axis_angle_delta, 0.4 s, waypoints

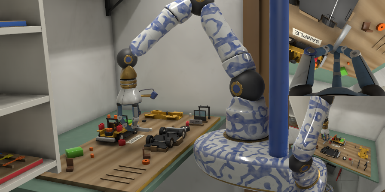R 458 96 100, 1 0 -100, 4 100 0, 6, tips 0 -20 146, 6 3 146, -5 3 146. Base. Camera -203 1212 471, 46 -86 -20, -89 -46 -6

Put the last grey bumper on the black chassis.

position: -6.2 -0.3 -2.8; rotation: -0.01 0.27 0.96 1.9; gripper: 0.3; thumb: 0.0 1.0 -0.4; index: -1.4 -0.7 -0.9; middle: 1.2 -0.7 -0.9
base: 0.0 0.0 0.0
